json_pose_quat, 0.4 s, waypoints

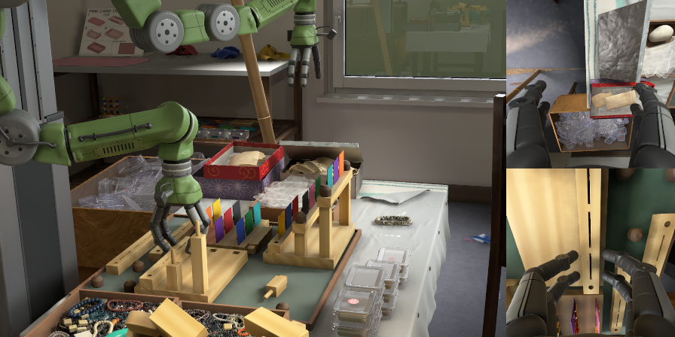R 325 -50 59, 1 -2 -100, -100 -4 -1, 35, tips 18 -25 146, 18 25 146, -18 25 146, -18 -25 146. L 383 668 294, 0 0 -100, 0 -100 0, 126, tips 18 74 147, 18 -74 147, -18 -74 147, -18 74 147. Base. Camera 980 -1340 621, -34 90 -27, 94 35 -3
{"right": {"position": [0.325, -0.050, 0.059], "rotation": [0.004, 0.721, -0.693, 0.008], "gripper": 0.035, "thumb": [0.018, -0.025, 0.146], "index": [0.018, 0.025, 0.146], "middle": [-0.018, 0.025, 0.146], "ring": [-0.018, -0.025, 0.146]}, "left": {"position": [0.383, 0.668, 0.294], "rotation": [0.001, 1.000, 0.000, -0.001], "gripper": 0.126, "thumb": [0.018, 0.074, 0.147], "index": [0.018, -0.074, 0.147], "middle": [-0.018, -0.074, 0.147], "ring": [-0.018, 0.074, 0.147]}, "base": [0.000, 0.000, 0.000]}

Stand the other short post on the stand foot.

{"right": {"position": [0.377, -0.072, 0.085], "rotation": [0.001, 0.711, -0.703, 0.007], "gripper": 0.036, "index": [0.018, 0.026, 0.146], "ring": [-0.018, -0.026, 0.146]}, "left": {"rotation": [0.000, 1.000, 0.000, 0.000]}}
